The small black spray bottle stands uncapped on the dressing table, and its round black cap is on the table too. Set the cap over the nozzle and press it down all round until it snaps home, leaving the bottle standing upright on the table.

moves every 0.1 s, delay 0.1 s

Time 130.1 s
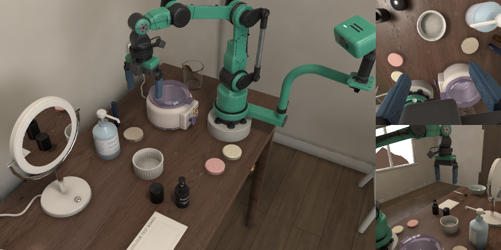C541 R472643447500600500413500549076

hold
R501502496500495500500
R502506491500487500500
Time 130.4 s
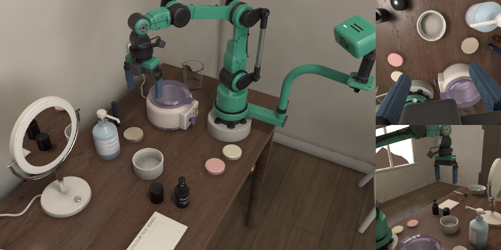C541 R472643446500600500413500549076

R503514483500482500500
R505521474500481500500
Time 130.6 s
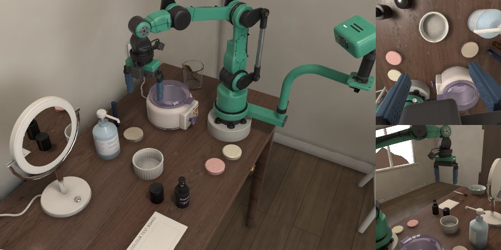C541 R473645444500600500408500539076

R506527468500481500500
R506531465500481500500
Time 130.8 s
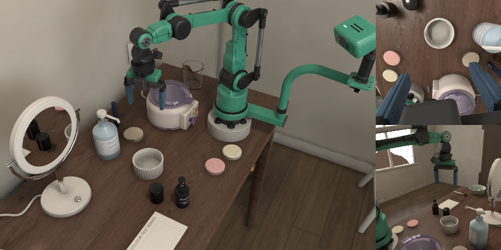C541 R474650438500600500403500526076

R506535465500480500500
R506536466500480500500
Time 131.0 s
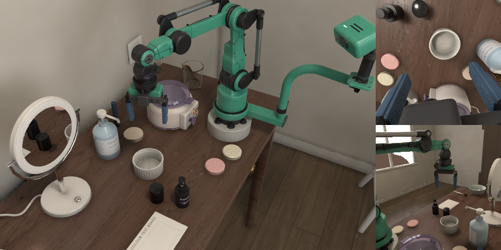C541 R475657430500600500401500512076

R506538468500481500500
R506540470500481500500
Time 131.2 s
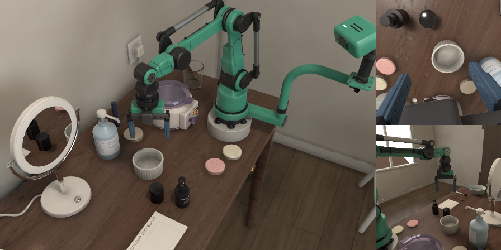C541 R476665423500600501400500497076

R505541474499481500500
R504541477499480500500
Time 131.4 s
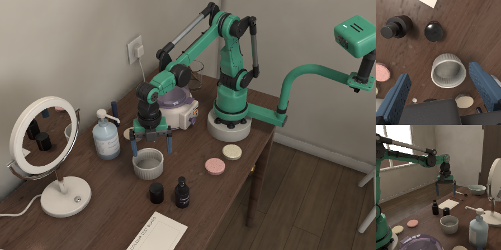C541 R477673417500600501401500484076

R503538483500480500500
R502533489500480500500
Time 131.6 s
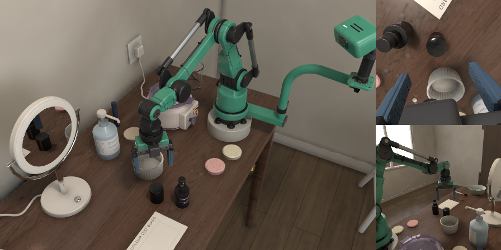C541 R478682413499600500405499469076

R501525494500481499500
R501517497500481500500
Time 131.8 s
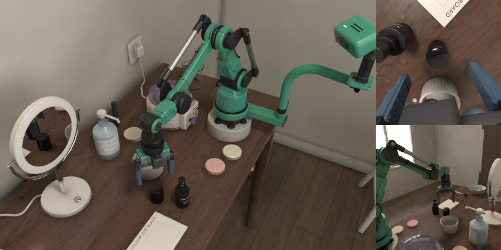C541 R478689411500600500410500456076

R500509499500485500500
R500503500
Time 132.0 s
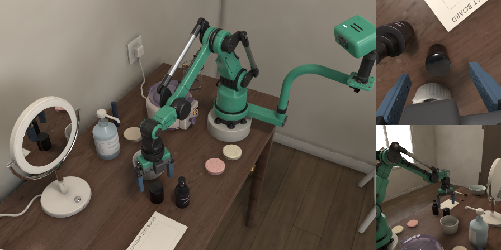C541 R479692411500600500417500445076

hold
R500500500
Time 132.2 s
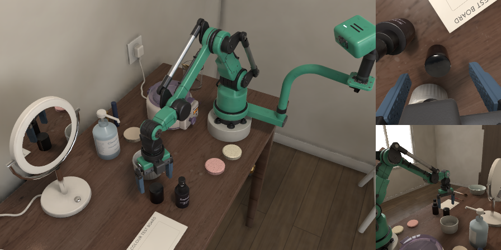C541 R479692411500600500419500442076

R500500500500500500488
R500505500
R500513501
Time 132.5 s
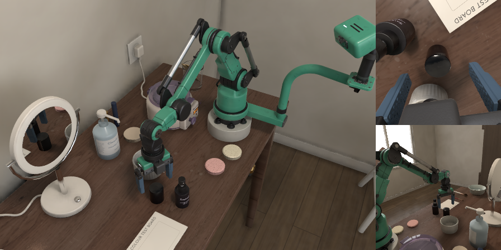C541 R479692411500600500419500442076

R500521501
R500528501
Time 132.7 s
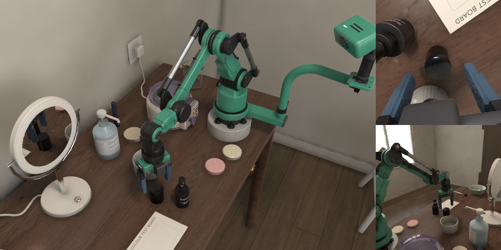C541 R479694411500600500419500442064

R500526500
R500520500500500500468
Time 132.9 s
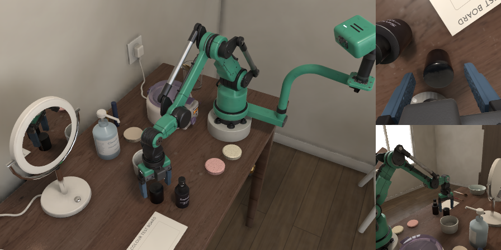C541 R479700411500600500419500442064

R500510500
hold
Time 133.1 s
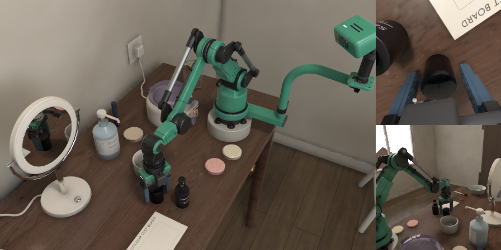C541 R479704411500600500419500442044

R500501500
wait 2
R500492500500500500490
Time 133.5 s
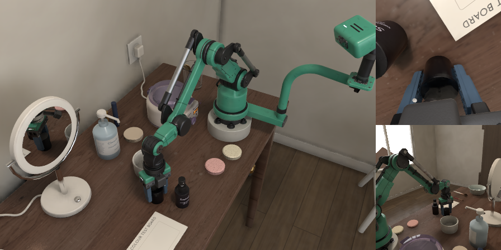C541 R479705411500600500419500442039

R501481500
R504465499
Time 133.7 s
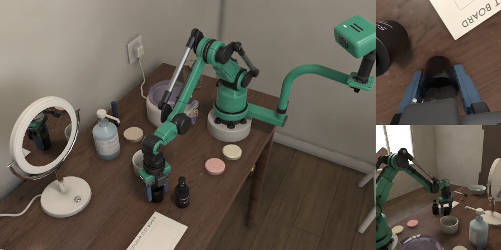C541 R479703411500600500419500442039

R508454498
R512453498
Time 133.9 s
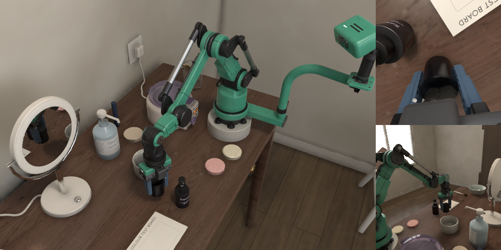C541 R480695411500600500419500442039

R516457497
R520464496
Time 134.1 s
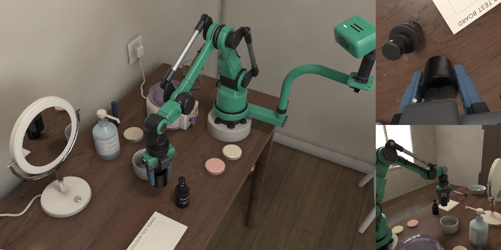C541 R483683410500600500419500442039

R523469495
R524479495
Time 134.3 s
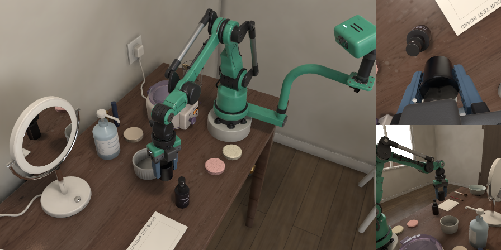C541 R487678409500600500419500442039

R524489495
R518501497
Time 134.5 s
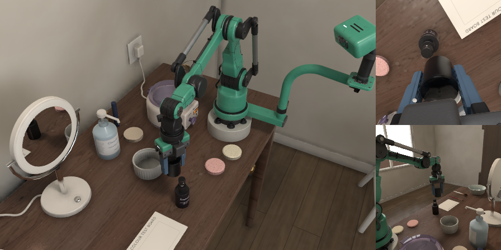C541 R492674408500600500419500442039

R511509498
R505511499
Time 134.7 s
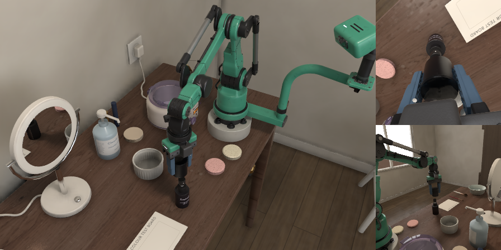C541 R495675407500600500419500442039

R502509499
R500505500
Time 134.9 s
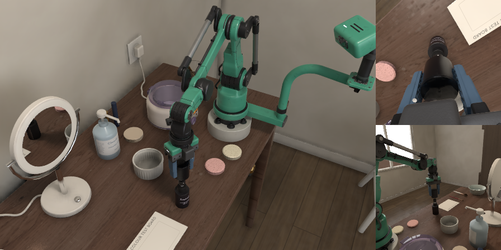C541 R496677407500600500419500442039

hold
hold
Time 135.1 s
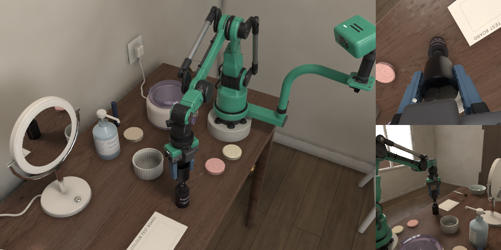C541 R496678407500600500419500442039

hold
R500505500
R500510500
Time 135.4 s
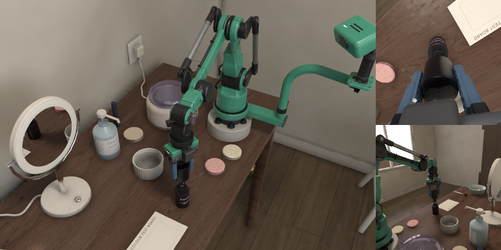C541 R496678407500600500419500442039

R500517500
R500520500
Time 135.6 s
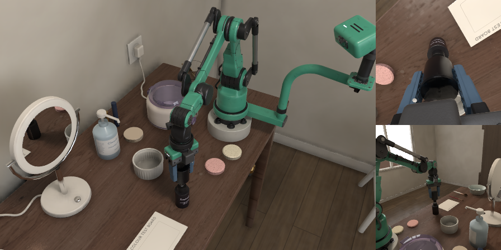C541 R496681407500600500419500442039

R500518500
R500513500
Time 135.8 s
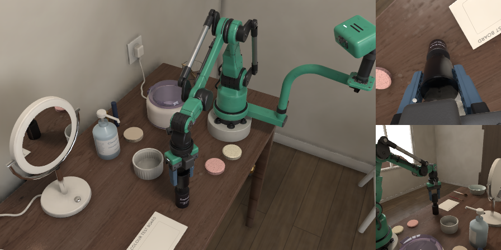C541 R496685407500600500419500442039

R500507500
hold
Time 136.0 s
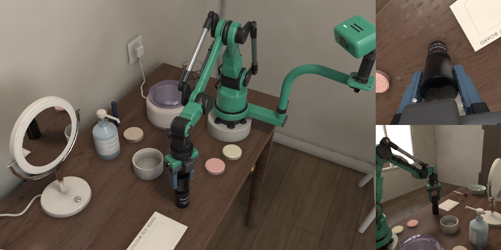C541 R496687407500600500419500442039

hold
hold
R500505500
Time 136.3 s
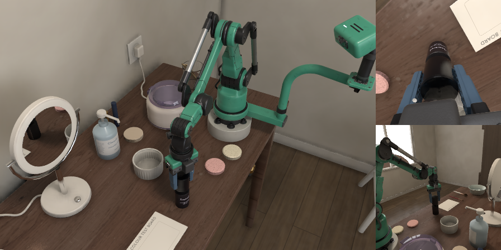C541 R496688407500600500419500442039

R500509500
R500510500
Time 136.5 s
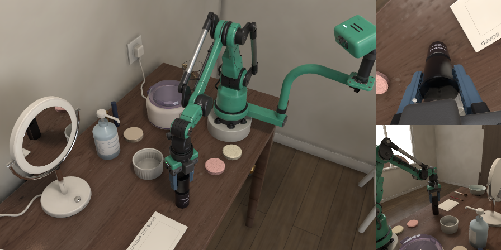C541 R496689407500600500419500442039

R500509500
R500508500
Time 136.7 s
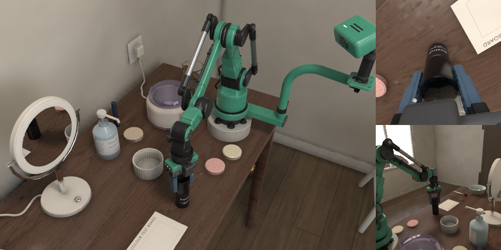C541 R496691407500600500419500442039

R500508500
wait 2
R500505500
R500501500
R500499500
R500497500
R500496500
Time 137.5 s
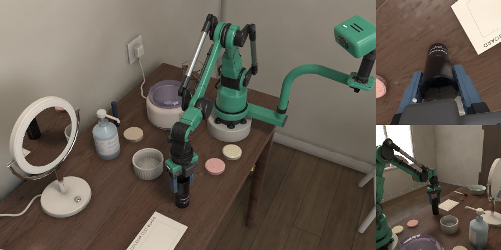C541 R496691407500600500419500442039

hold
hold
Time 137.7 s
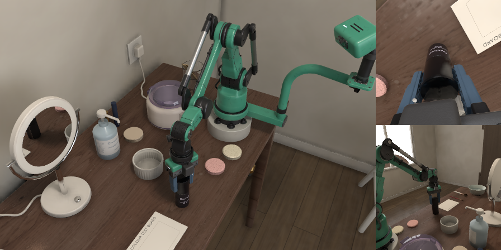C541 R496690407500600500419500442039

hold
R500502500
R500504500500500500513
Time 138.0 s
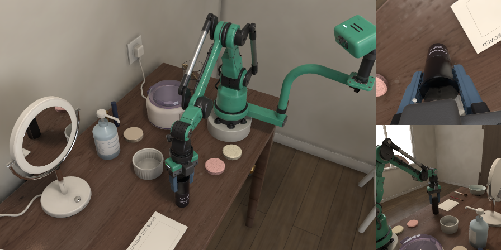C541 R496690407500600500419500442039

hold
R500501500
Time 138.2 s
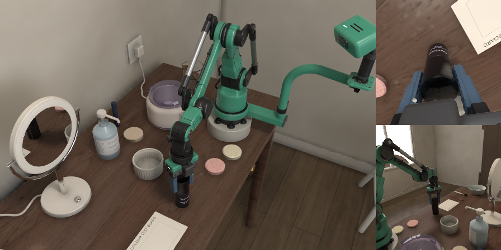C541 R496691407500600500419500442039

hold
R500499500500500500524
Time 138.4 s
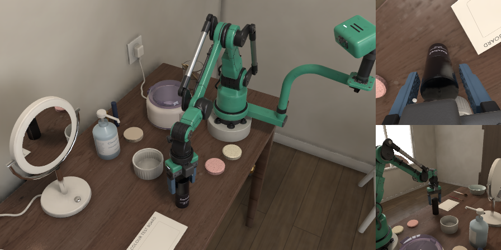C541 R496691407500600500419500442052

R500493500
R500486500
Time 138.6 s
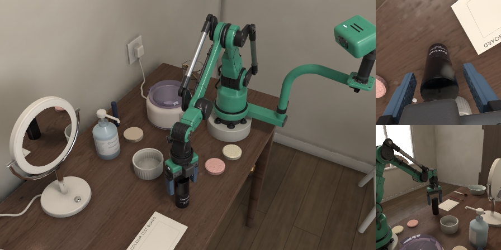C541 R496691407500600500419500442073

R500477500
R500469500
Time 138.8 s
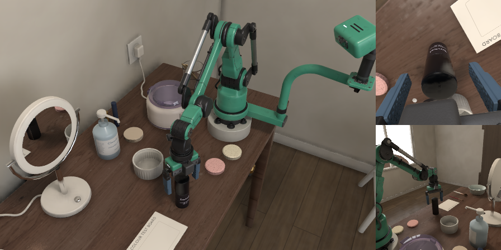C541 R496688407500600500419500442076

R500468500
R500472500
